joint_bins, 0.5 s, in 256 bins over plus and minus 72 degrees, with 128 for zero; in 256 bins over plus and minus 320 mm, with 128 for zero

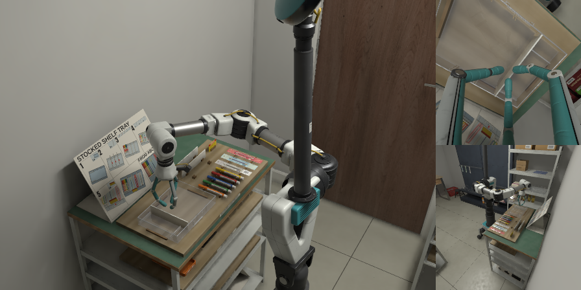R joints 96 11 -81 81 -90 100 148, 519 94 102, -1 -1 -100, -21 98 -1, 19, tips 0 -16 199, 14 8 199, -13 8 199. Torso joints 284. Base. Camera -610 1147 1491, 52 -62 -59, -77 -64 0

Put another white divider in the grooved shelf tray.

127 152 129 127 126 128 44 28 128 128 128 128 128 128 128 128 128 128 128 128 128
